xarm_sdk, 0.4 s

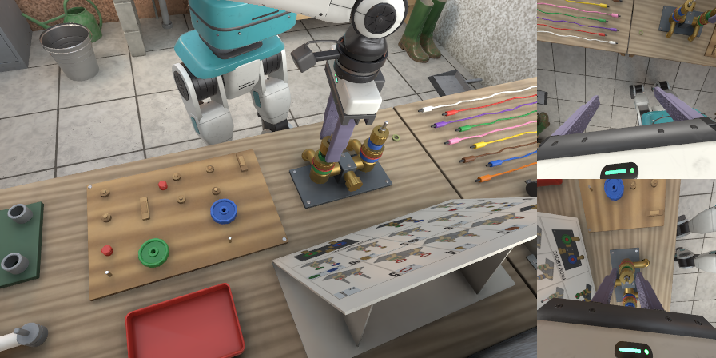R 536 -125 982, 0 0 -100, -87 49 0, 44. L 341 229 1178, 0 0 -100, 0 -100 0, 128. Base. Camera 771 -459 1429, -43 36 -83, 57 82 6
right.set_servo_cartesian([536.4, -125.0, 981.7, -179.7, 0.0, -119.3])
right.set_gripper_position(292)
left.set_servo_cartesian([341.2, 228.7, 1178.5, 179.9, 0.1, 0.0])
left.set_gripper_position(850)
base.move(0.0, 0.0, 0.0)

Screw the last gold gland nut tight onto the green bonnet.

right.set_servo_cartesian([536.3, -125.0, 980.9, -180.0, 0.0, -68.6])
left.set_servo_cartesian([341.4, 228.5, 1178.9, 179.9, 0.0, 0.0])
